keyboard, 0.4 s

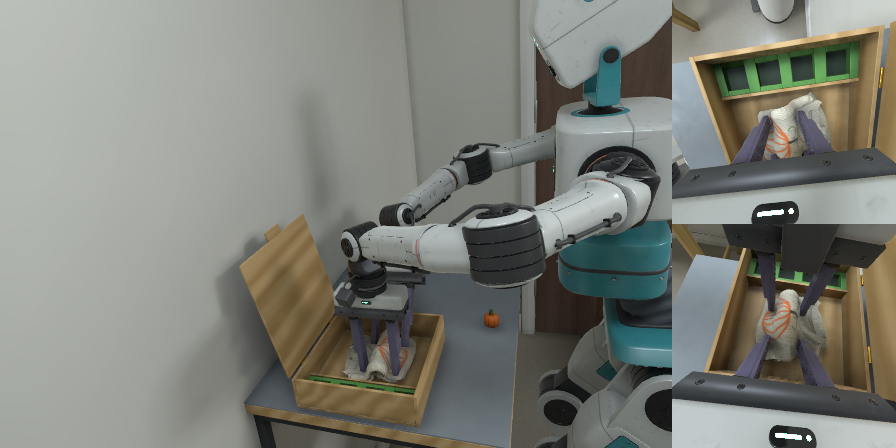R 31 579 855, -20 82 -54, -93 1 36, 52. L 3 582 779, 1 100 0, -93 1 36, 53. Base. Camera 609, -5 34 94, 99 14 0

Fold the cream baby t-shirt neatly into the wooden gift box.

R> r3 s1 j1 x10 L> r3 w1 x10
